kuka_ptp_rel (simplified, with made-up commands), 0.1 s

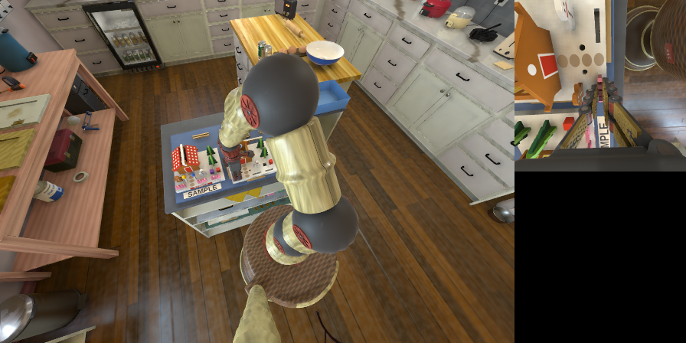R joints 4 -5 40 114 0 31 -74, 419 -27 61, -1 0 -100, -94 35 1, 7. Torso joints 221. Base. Camera 27 150 836, 39 -31 -87, -62 -79 0

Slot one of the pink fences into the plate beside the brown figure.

PTP_REL {A1 0.01, A2 -0.09, A3 0.01, A4 0.09, A5 0.00, A6 -0.04, A7 0.00}
GRIP(17.6)
